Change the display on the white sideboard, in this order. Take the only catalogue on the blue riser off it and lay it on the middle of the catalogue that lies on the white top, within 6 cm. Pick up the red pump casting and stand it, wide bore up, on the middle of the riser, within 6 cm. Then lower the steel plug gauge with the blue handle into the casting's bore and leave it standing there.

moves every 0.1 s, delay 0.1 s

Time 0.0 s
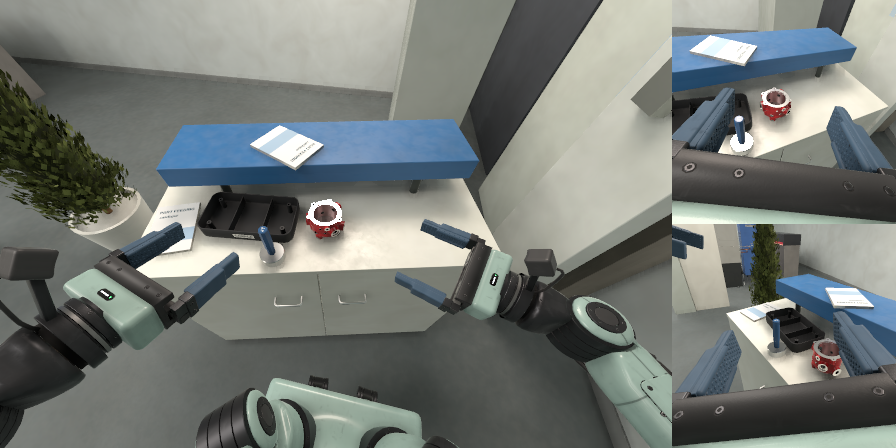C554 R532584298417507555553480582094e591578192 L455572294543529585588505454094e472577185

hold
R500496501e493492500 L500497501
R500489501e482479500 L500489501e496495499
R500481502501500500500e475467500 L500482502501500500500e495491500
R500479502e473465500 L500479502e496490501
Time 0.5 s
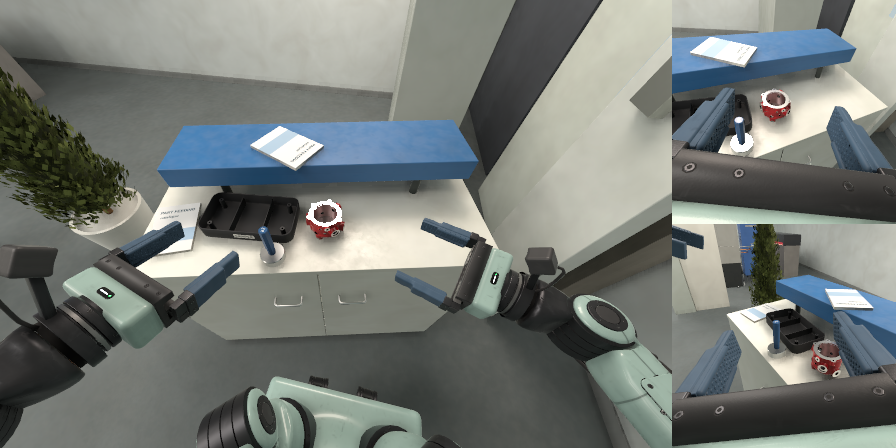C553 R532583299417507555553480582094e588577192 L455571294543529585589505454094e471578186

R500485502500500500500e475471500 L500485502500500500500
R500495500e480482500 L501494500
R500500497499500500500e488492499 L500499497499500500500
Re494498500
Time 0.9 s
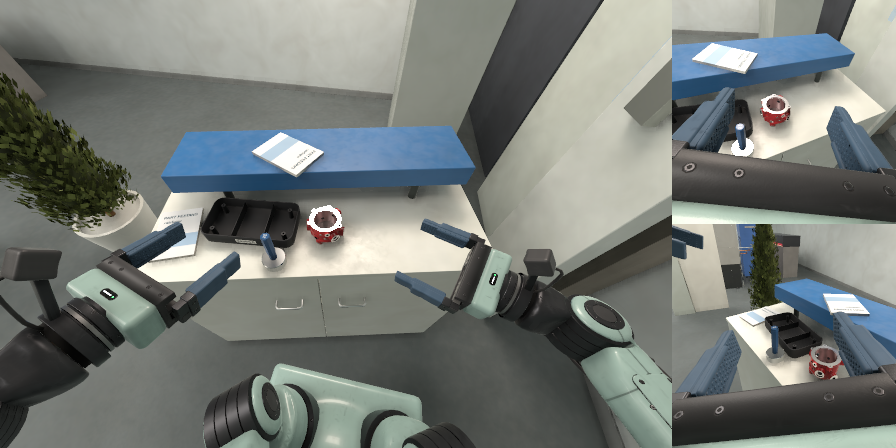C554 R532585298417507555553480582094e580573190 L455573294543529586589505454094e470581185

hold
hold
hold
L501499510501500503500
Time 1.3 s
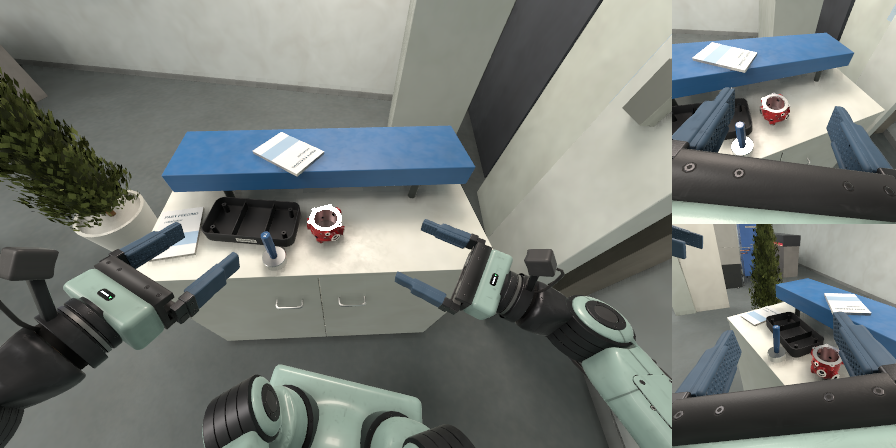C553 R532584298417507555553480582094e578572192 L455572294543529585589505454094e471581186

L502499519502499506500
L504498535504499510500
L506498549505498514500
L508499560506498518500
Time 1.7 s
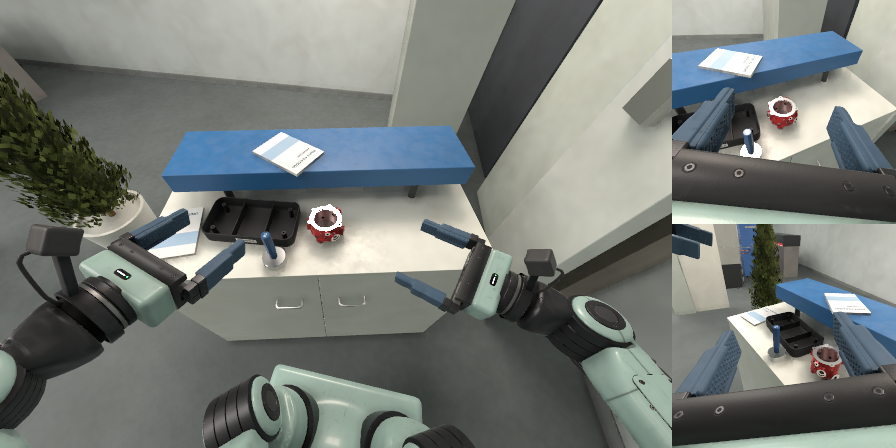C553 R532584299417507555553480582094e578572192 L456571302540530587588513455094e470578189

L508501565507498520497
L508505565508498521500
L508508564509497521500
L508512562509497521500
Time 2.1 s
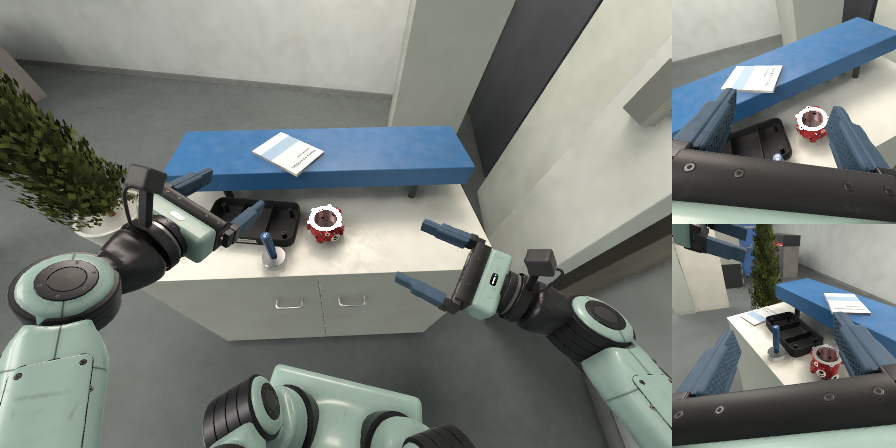C554 R532584298417507555553480582094e578572192 L459572323531531590583537458091e466569199

L508516561509497522495
L508520558509497522500
L508523556509497522496
L508527554508497522500
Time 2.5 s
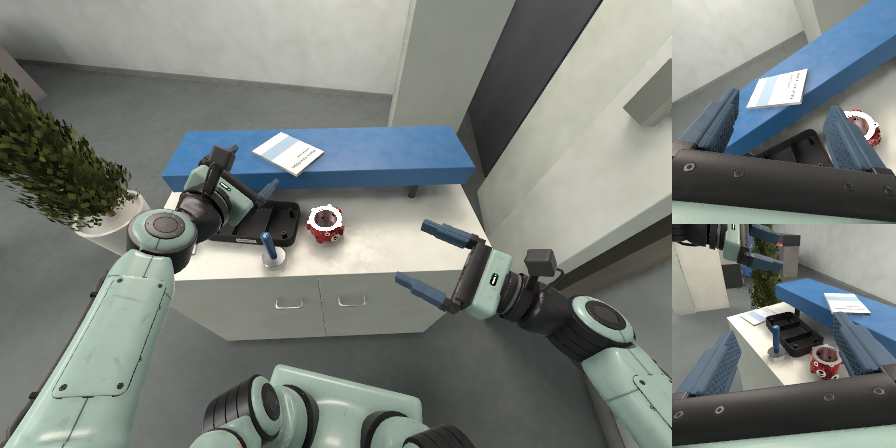C554 R532584298417507555553480582094e578572191 L462578344520528594572561466082e458562212

L508530552508498522496
L508534550508498522500
L509538548508498522495
L510542546509497522500
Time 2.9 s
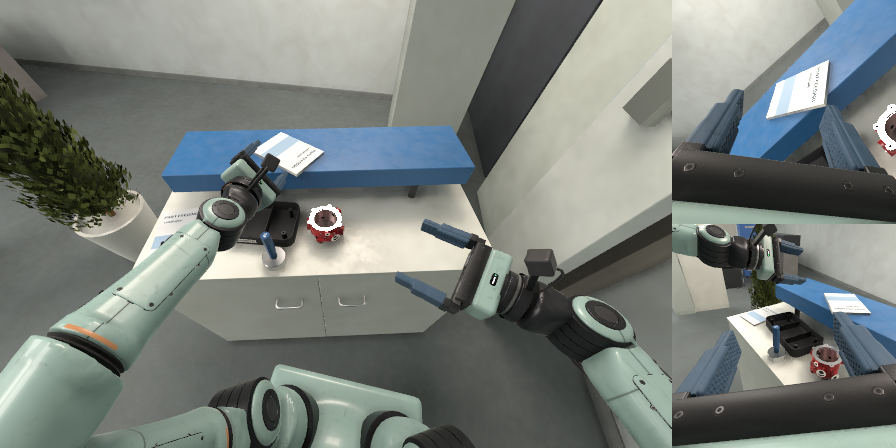C554 R532584298417507555553480582094e578572192 L464588362511523597555580474073e442559231

R500500500 L511544544509498521495
L511548542509498521500
L510550540508498521494
L509553537508498521500
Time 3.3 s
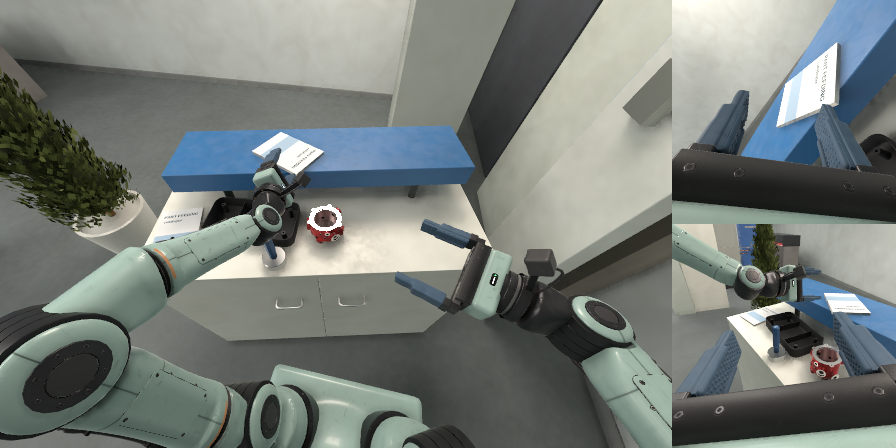C554 R532584298417507555553480582094e578572192 L468604377504515599533593484062e436561256

L508555534508498520495
L507555529507498518500e502533569
L507552525506498516500
L505542519505498513500
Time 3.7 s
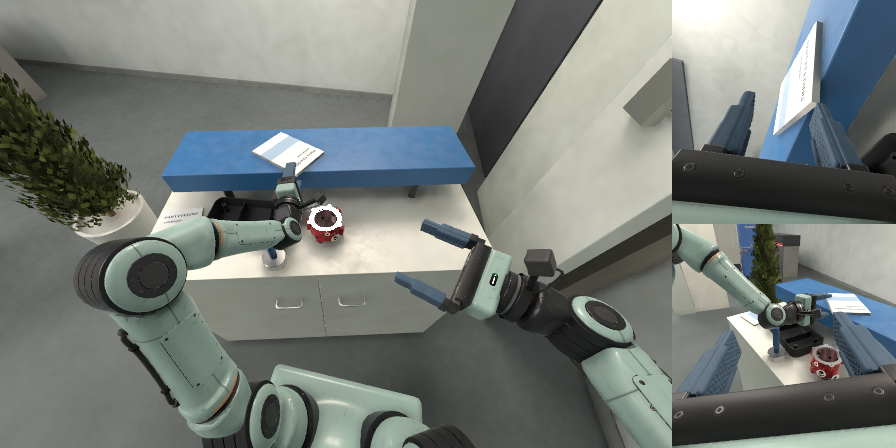C554 R532584298417507555553480582094e578572191 L471622388499507600511599493057e437569281

L504531513504499509500
L502517507503499505500
L501507503501500502497
L500502501500500501497
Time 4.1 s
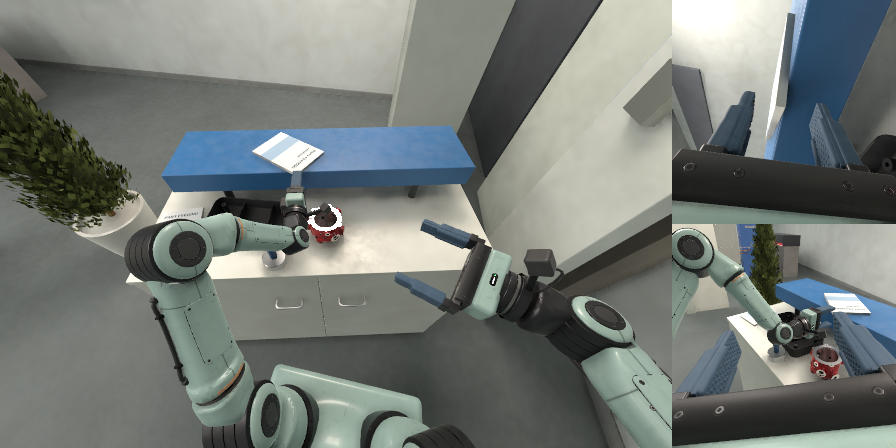C554 R532584298417507555553480582094e578572191 L472633393497502600500600498056e439578294

L500500500
hold
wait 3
L499499507
L499499514
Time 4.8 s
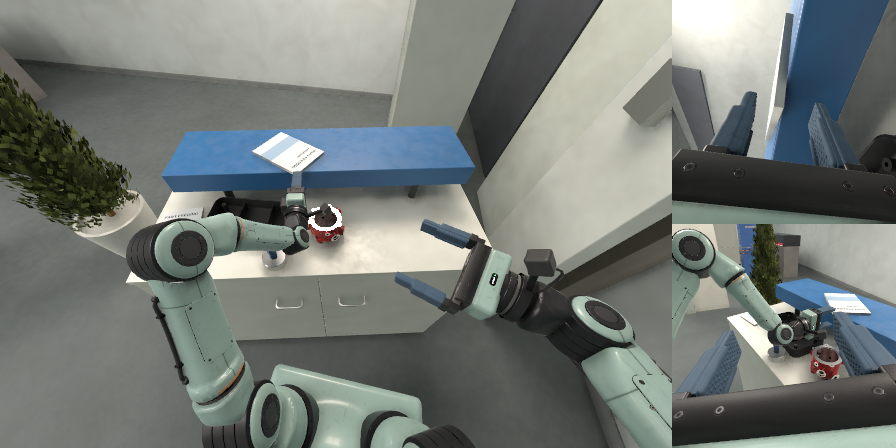C554 R532584298417507555553480582094e578572192 L472633393497502600500600498054e439579295

L498499520
L498499521
L498499521
L498498518
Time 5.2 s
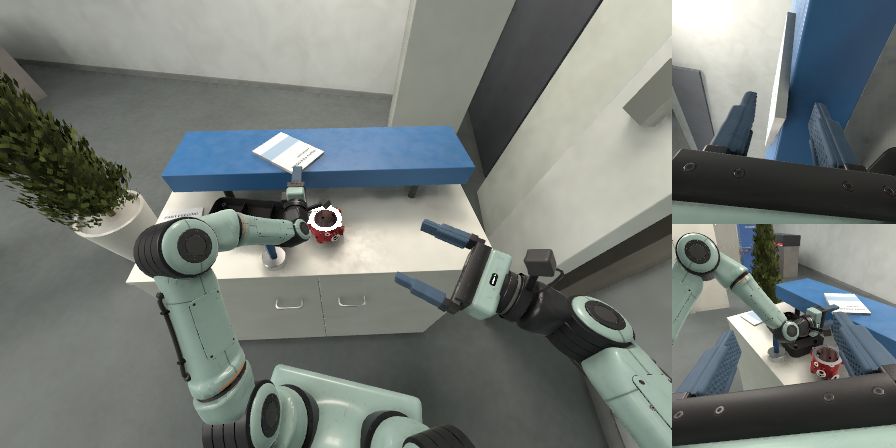C554 R532584298417507555553480582094e578572191 L472632399497502600500600498054e439580297

L499499512
L499499506
hold
L500500500500500500460
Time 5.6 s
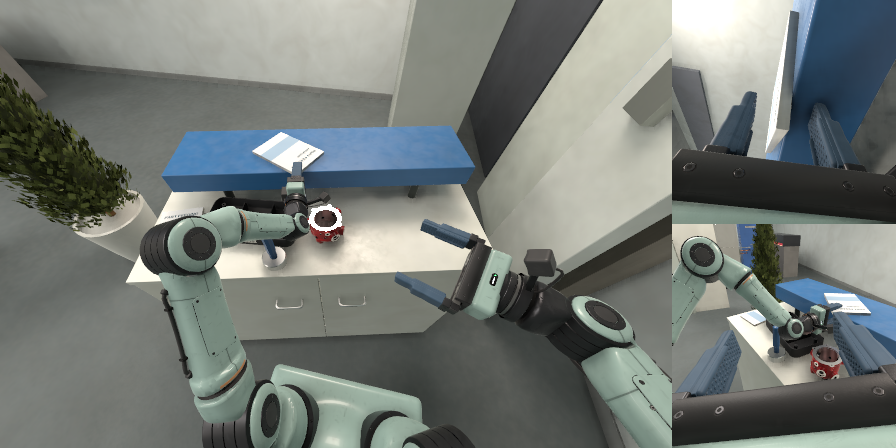C554 R532584298417507555553480582094e578572191 L472632403497502600500600498054e440582299

L500500500500500500460
L500500500500500500460
L500500500500500500485
hold
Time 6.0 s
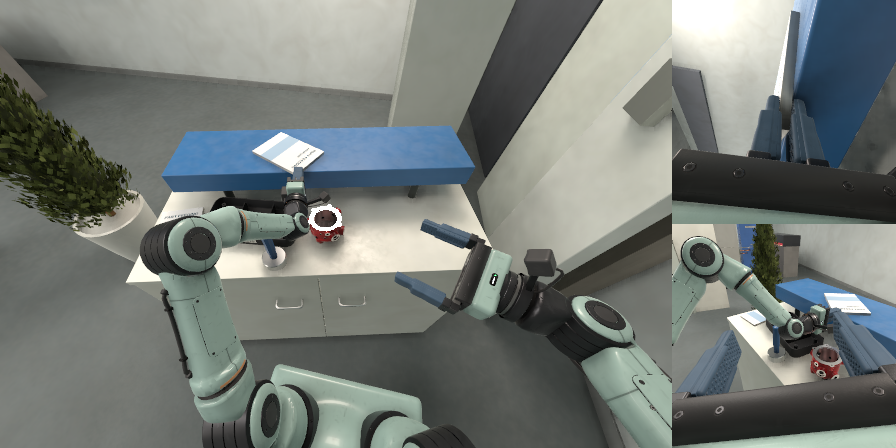C554 R532584298417507555553480582094e578572192 L472632403497502600500600498012e440582299

hold
L500501499
L500501493
L501501485
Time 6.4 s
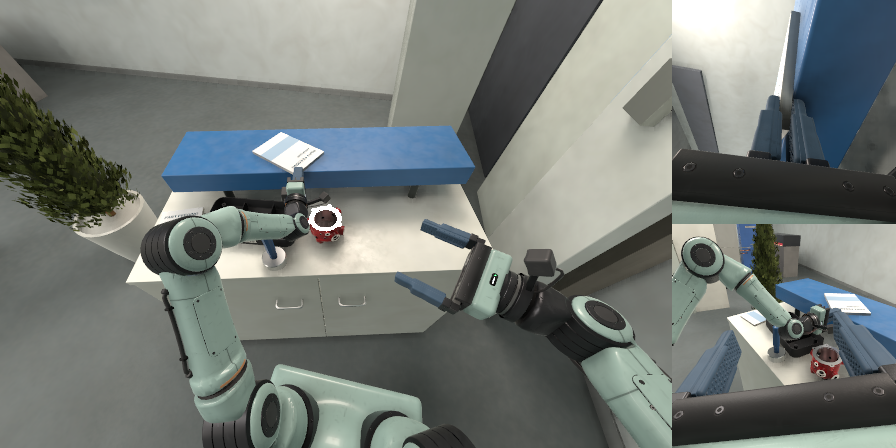C554 R532584298417507555553480582094e578572191 L472632403497501600500600499012e440582299

L501501477499500500500
L501501473
L501501474
L501501477
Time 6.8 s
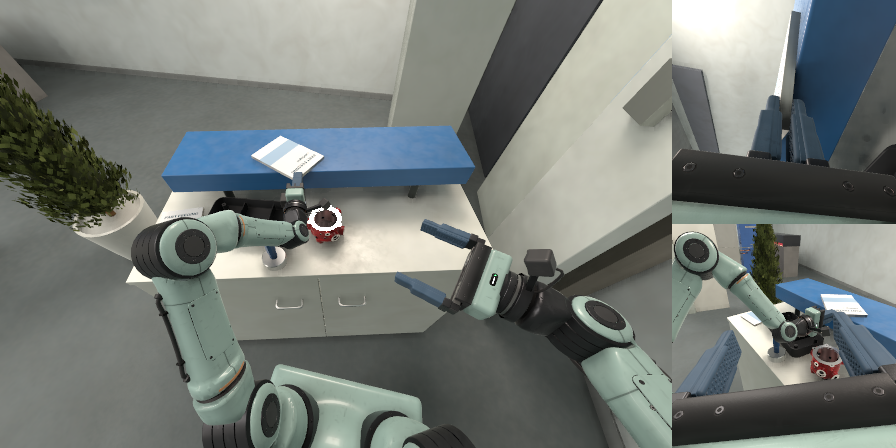C554 R532584298417507555553480582094e578572192 L472632396497501600500600499012e439580296

L501501485
L501501492499500500524
hold
hold
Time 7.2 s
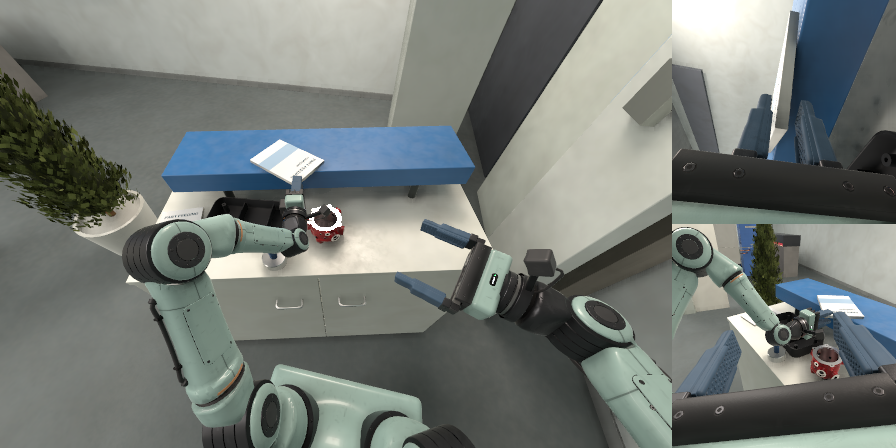C554 R532584298417507555553480582094e578572192 L472632391497501600500600499036e439578294

L500499501
L500499501500499500500
L499499502500497500500
L500500504500493500500
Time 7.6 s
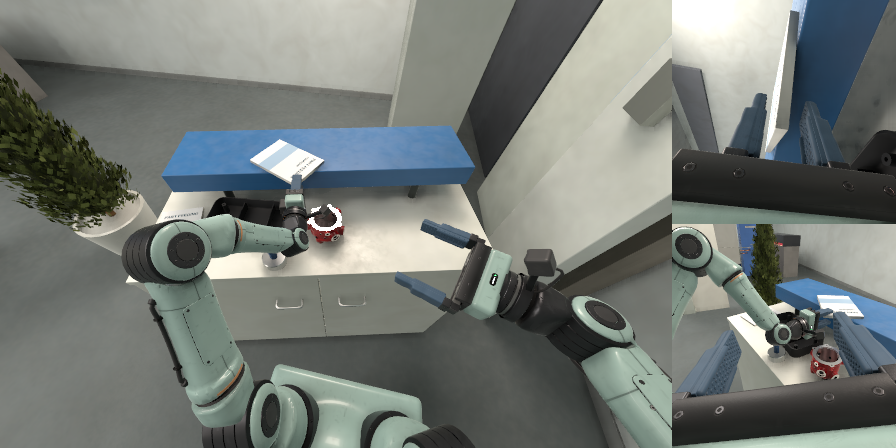C554 R532584298417507555553480582094e578572192 L472632391496502600500600498036e439578294

L499500507500488500500
L500500510500483500500
L499500511500479500500
L499500512500477500500
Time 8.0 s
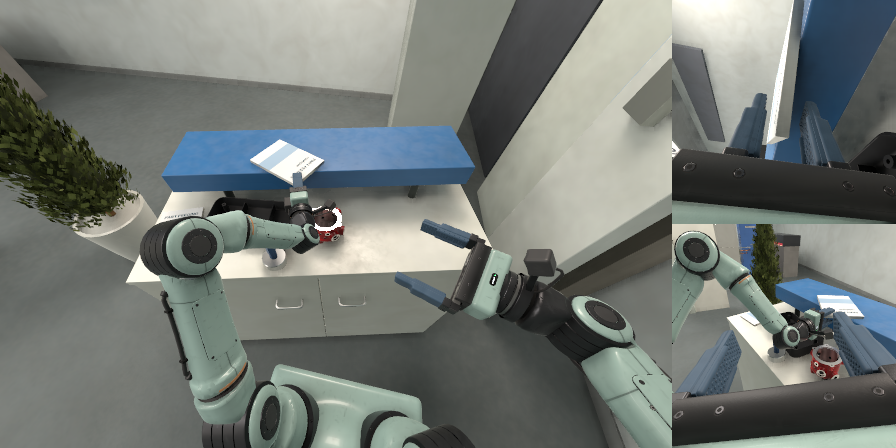C554 R532584298417507555553480582094e578572192 L472632394482502598501600499036e442579297

L499500511500476500500
L499500511500476500500
L500500510500477500500
L500500509500478500500
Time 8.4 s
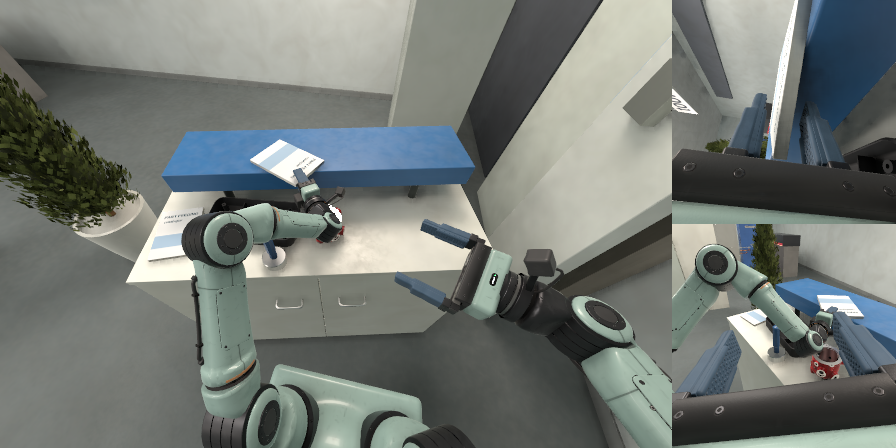C554 R532584298417507555553480582094e578572191 L471632398455502589501600499036e451585305

L500500507500483500500
L500501504500487500500
L500500502
L500500501
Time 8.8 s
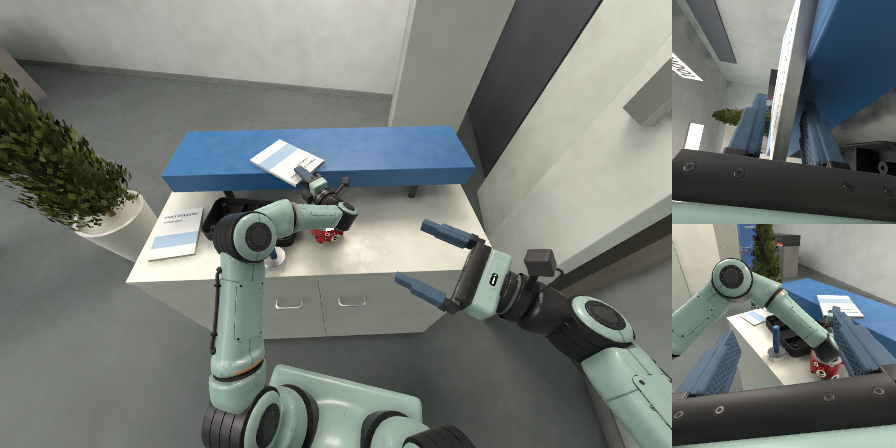C554 R532584298417507555553480582094e578572191 L471632400438502579501600499036e459592310

hold
hold
L500500500500500500464
hold
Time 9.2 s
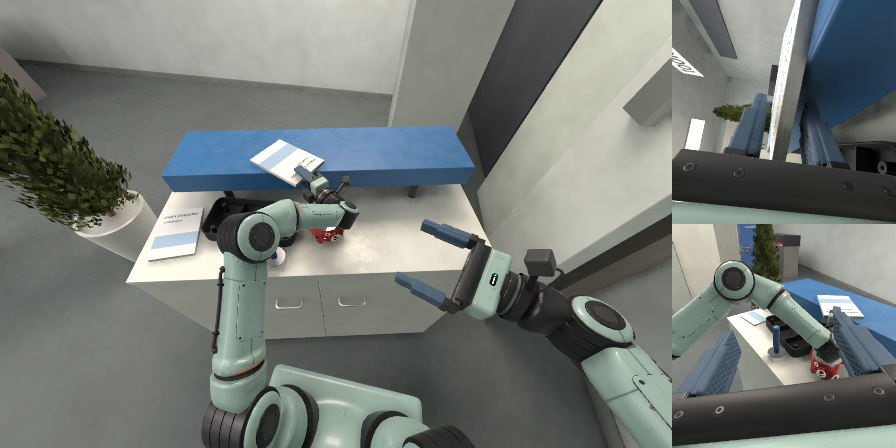C554 R532584298417507555553480582094e578572192 L471632400437502578501600499033e460593311

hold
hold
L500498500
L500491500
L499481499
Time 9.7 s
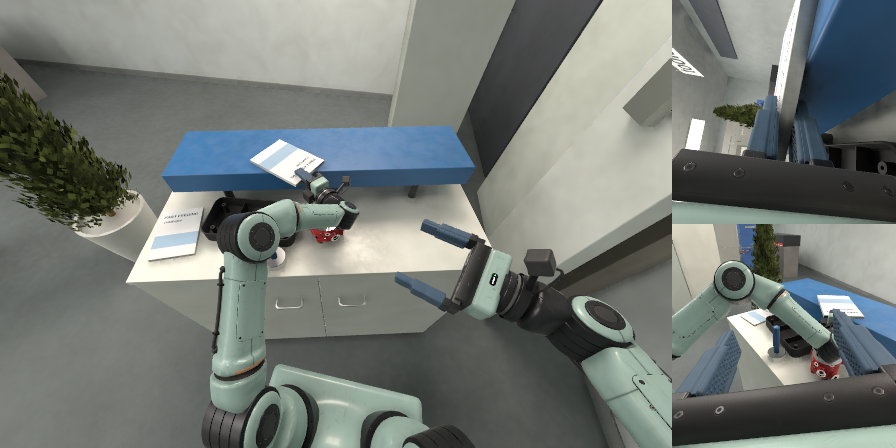C554 R532584298417507555553480582094e578572191 L471632400437502578501600499016e460593311

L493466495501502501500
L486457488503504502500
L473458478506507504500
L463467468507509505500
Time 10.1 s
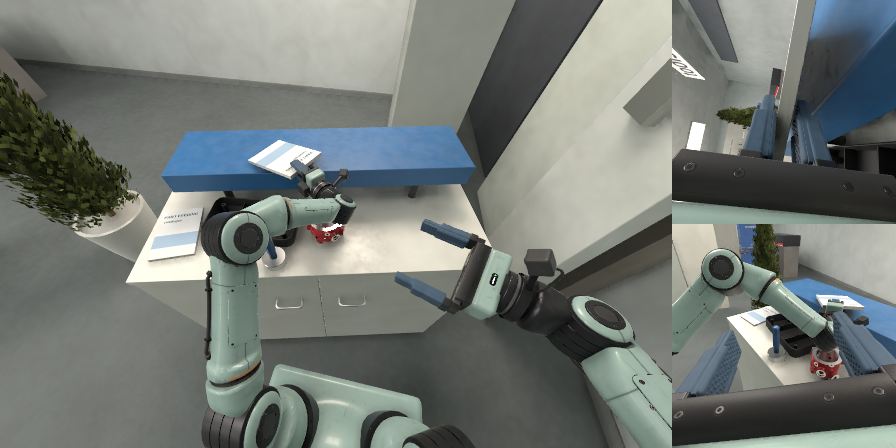C554 R532584298417507555553480582094e578572191 L469621398440501580501600500022e457587307

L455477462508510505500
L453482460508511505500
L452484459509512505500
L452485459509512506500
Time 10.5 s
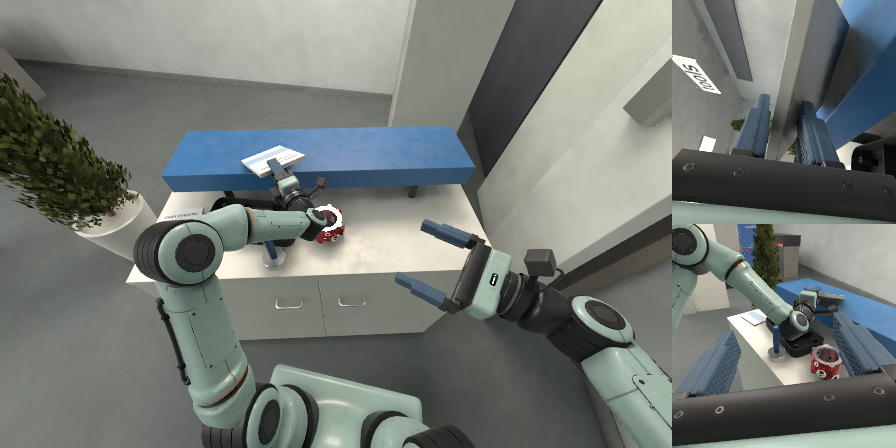C554 R532584298417507555553480582094e578572192 L454612386450490586495599509030e445575292

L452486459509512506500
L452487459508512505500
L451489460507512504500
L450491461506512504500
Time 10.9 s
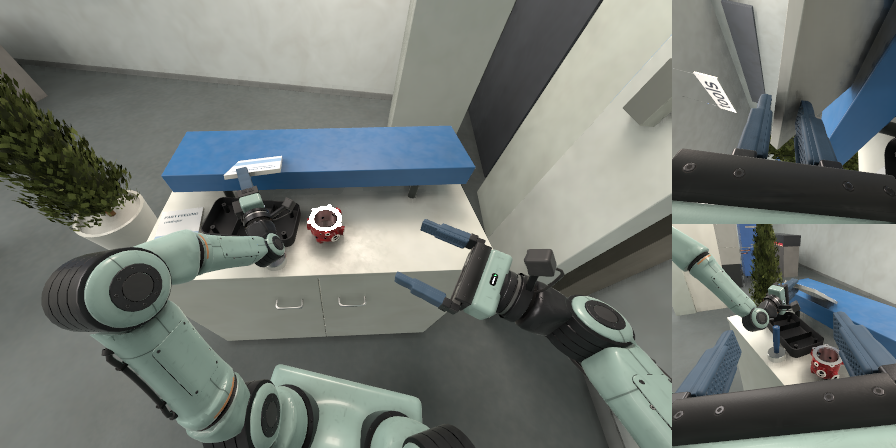C554 R532584298417507555553480582094e578572191 L437608372465478591491598520020e435567275

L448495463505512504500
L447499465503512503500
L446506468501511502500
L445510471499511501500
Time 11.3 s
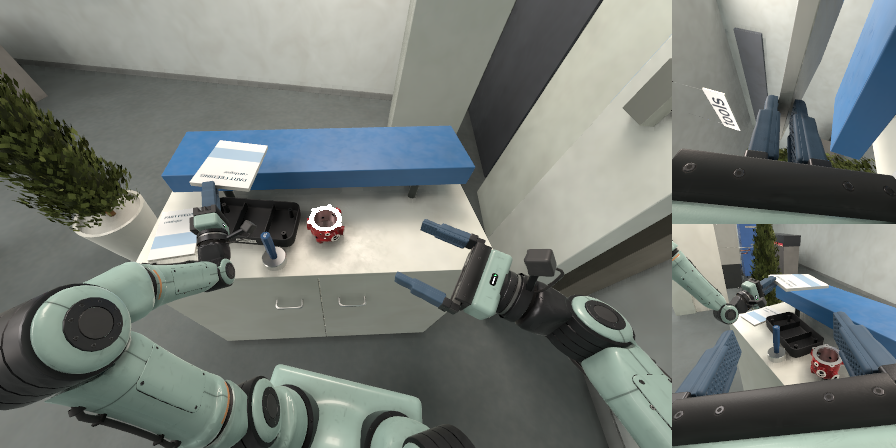C554 R532584298417507555553480582094e578572192 L419607359479473594491596526014e432563260

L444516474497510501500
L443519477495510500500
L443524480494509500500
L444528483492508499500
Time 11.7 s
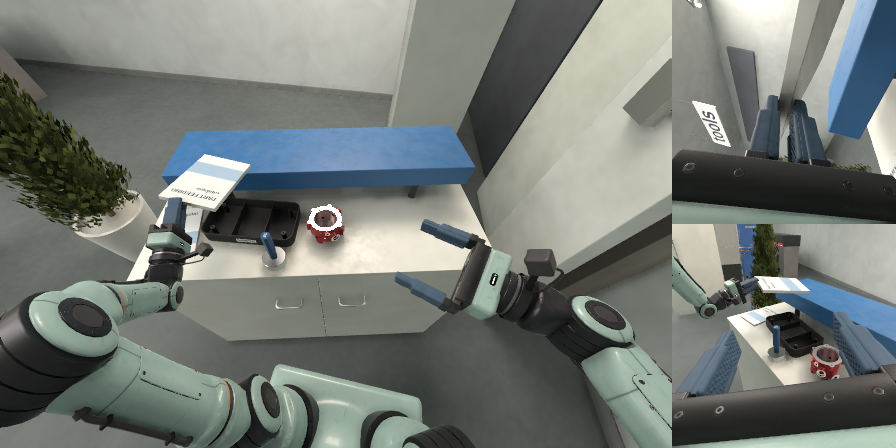C554 R532584298417507555553480582094e578572192 L400612351492478597493597522014e430563258

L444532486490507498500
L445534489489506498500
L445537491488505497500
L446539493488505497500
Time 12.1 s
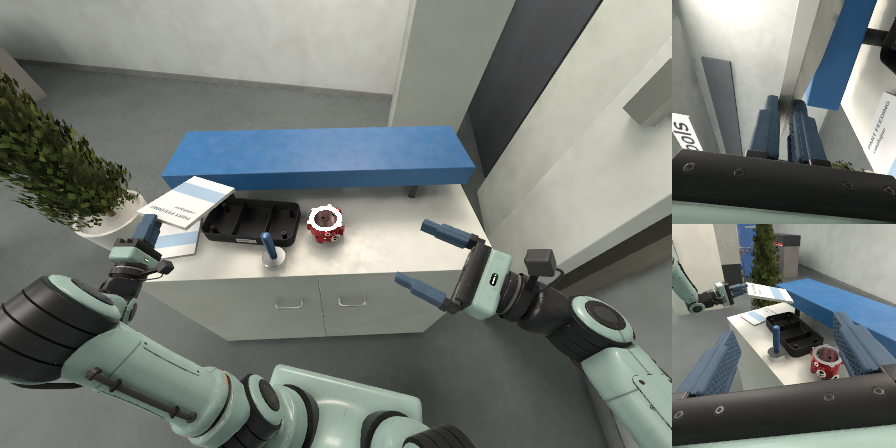C554 R532584298417507555553480582094e578572191 L380623346501491600496599509014e422569265

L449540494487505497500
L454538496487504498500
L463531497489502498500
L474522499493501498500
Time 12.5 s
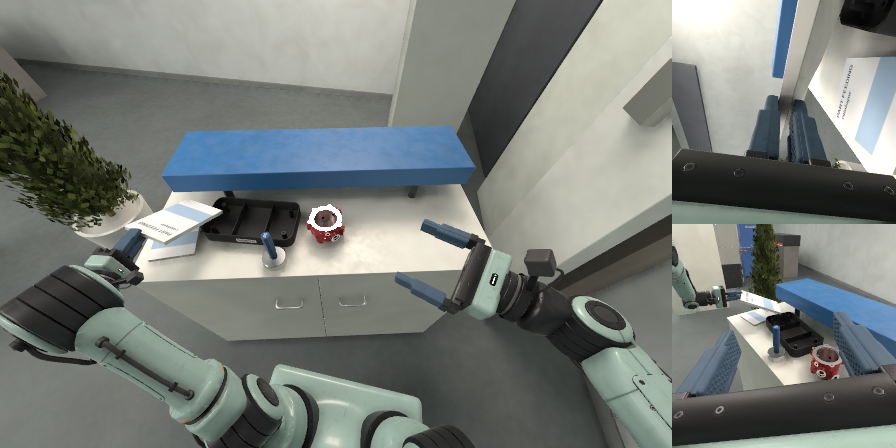C554 R532584298417507555553480582094e579572191 L363637344507507599498600493014e412579274

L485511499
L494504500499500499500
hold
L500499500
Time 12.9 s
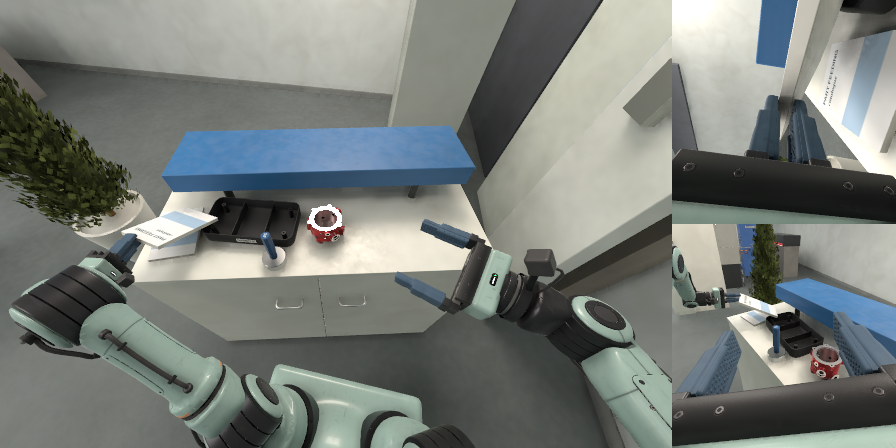C554 R532584298417507555553480582094e579572191 L358642344508513599499599487014e408584276

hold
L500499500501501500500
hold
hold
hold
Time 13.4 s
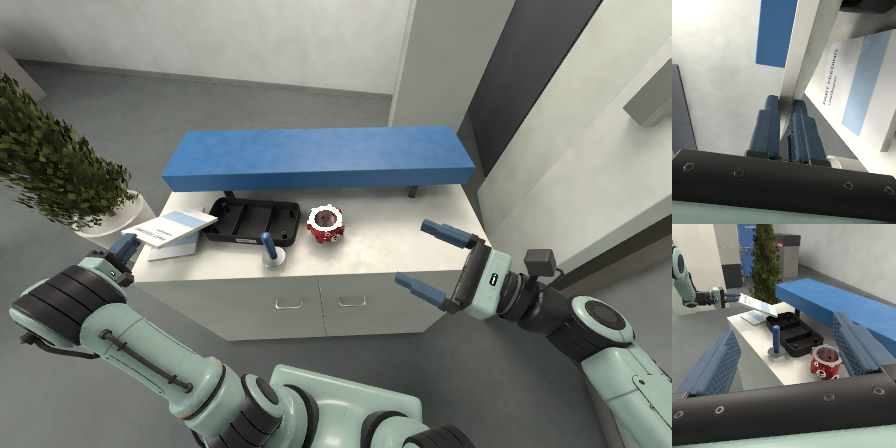C554 R532584298417507555553480582094e578572191 L358642344508513599499599487014e408584276

L501506499502499499500
L500512499502497499500
L500519499503495499500
L500521500503494500500
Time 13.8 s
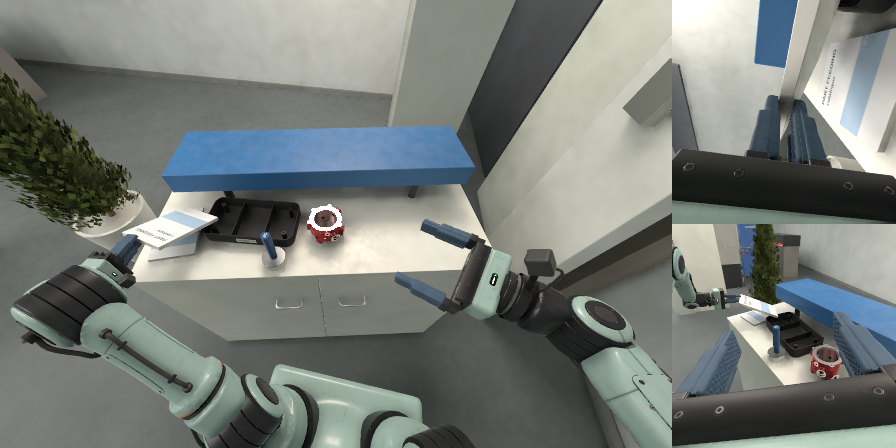C554 R532584298417507555553480582094e578572192 L358643344507512599499599488014e408585277

L500521500503493500500
L500519500503493500500
L500518500502491500500
L500516500502489500500
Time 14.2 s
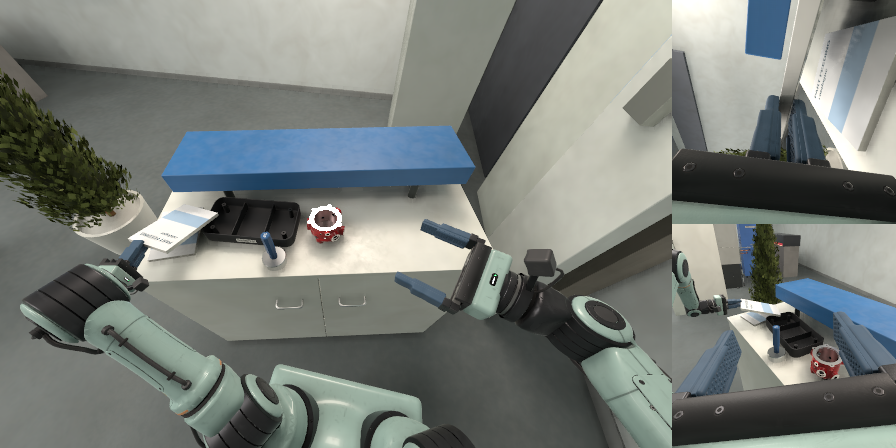C554 R532584298417507555553480582094e578572191 L358650344500509600500600491013e406588279

L500513501503488500500
L500511501503487500500
L500510502502487500500
L500510502501487500500
